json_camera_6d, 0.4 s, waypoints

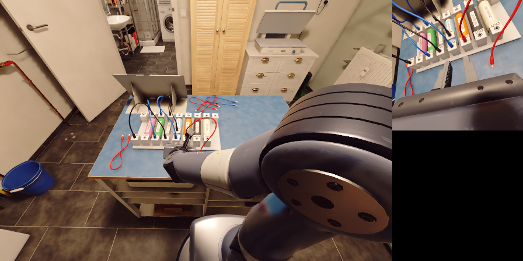R -65 63 632, -9 -16 98, 99 11 10, 25. Base. Camera 692, 0 -68 -74
{"arm": {"position": [-0.065, 0.063, 0.632], "rotation": [0.127, -0.981, -0.145, 0.988, 0.112, 0.103], "gripper": 0.025}, "base": [0.000, 0.000, 0.000]}

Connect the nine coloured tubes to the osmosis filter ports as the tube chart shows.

{"arm": {"position": [0.006, 0.093, 0.681], "rotation": [-0.073, -0.983, 0.170, 0.939, -0.010, 0.344], "gripper": 0.025}, "base": [0.000, 0.000, 0.000]}
